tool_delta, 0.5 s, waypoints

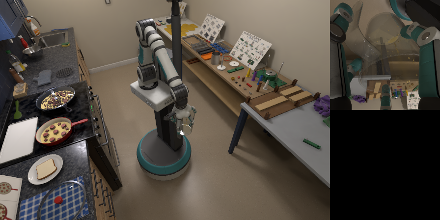R 51 773 707, 8 98 20, 36 -21 91, 157, tips 0 -82 149, 48 -14 150, 50 72 146, -51 74 146, -49 -15 150. Base. Camera 1125, -5 70 72, 100 7 0

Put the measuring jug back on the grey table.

R462584526495504489485t500529504i490501499m488479506r512479506l511502499 B500500500
